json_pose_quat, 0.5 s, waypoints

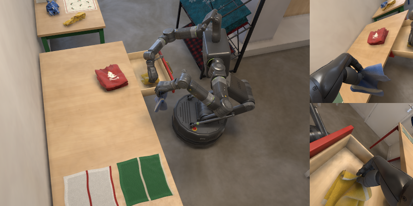R 479 31 708, 5 -11 -99, -41 91 -12, 0, tips 14 35 126, 23 50 126, 3 51 127, -13 47 121, -27 49 109. L 445 429 1022, 13 -4 -99, -95 29 -14, 0, tips 14 -44 122, 16 -59 125, 4 -59 126, -12 -53 122, -28 -54 110. Base. Camera 563 1588 2383, -4 -62 -78, -100 0 6
{"right": {"position": [0.479, 0.031, 0.708], "rotation": [0.013, -0.209, 0.976, -0.057], "gripper": 0.000, "thumb": [0.014, 0.035, 0.126], "index": [0.023, 0.050, 0.126], "middle": [0.003, 0.051, 0.127], "ring": [-0.013, 0.047, 0.121], "little": [-0.027, 0.049, 0.109]}, "left": {"position": [0.445, 0.429, 1.022], "rotation": [0.039, -0.594, 0.801, -0.056], "gripper": 0.000, "thumb": [0.014, -0.044, 0.122], "index": [0.016, -0.059, 0.125], "middle": [0.004, -0.059, 0.126], "ring": [-0.012, -0.053, 0.122], "little": [-0.028, -0.054, 0.110]}, "base": [0.000, 0.000, 0.000]}

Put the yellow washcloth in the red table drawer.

{"right": {"position": [0.471, 0.045, 0.697], "rotation": [0.007, -0.209, 0.977, -0.033], "thumb": [0.016, 0.056, 0.119], "index": [0.020, 0.039, 0.121], "middle": [0.004, 0.044, 0.123]}, "left": {"thumb": [0.020, -0.073, 0.105], "index": [0.020, -0.037, 0.116], "middle": [0.005, -0.046, 0.120], "ring": [-0.012, -0.052, 0.122]}}
